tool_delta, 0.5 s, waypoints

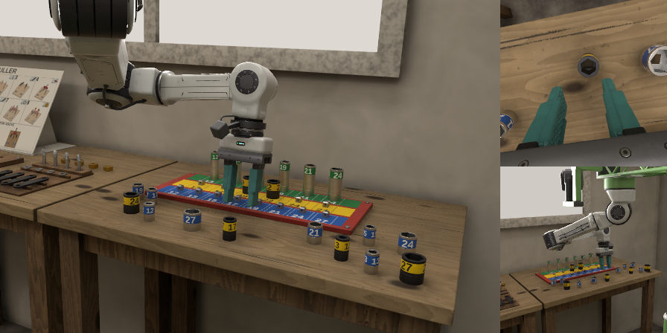R -6 288 922, -6 99 -14, -91 0 42, 42. Base. Camera 356, 1 24 97, 100 -4 0

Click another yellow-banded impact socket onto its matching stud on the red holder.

R520509524500487500500 B500500500
